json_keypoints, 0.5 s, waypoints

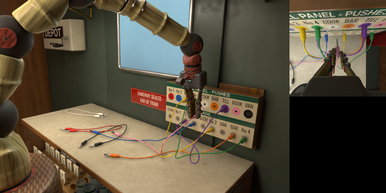R 722 -25 193, 20 7 -98, 34 -94 0, 14. Base. Camera 156 -710 486, 43 87 -25, 90 -44 1
{"arm": {"points": [698.0, -34.1, 310.0, 716.0, -9.2, 192.8, 727.4, -41.0, 192.6]}, "base": [0.0, 0.0, 0.000]}

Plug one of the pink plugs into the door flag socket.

{"arm": {"points": [710.0, -21.9, 241.9, 730.7, -3.8, 124.7, 737.5, -22.9, 124.7]}, "base": [0.1, -0.1, 0.000]}
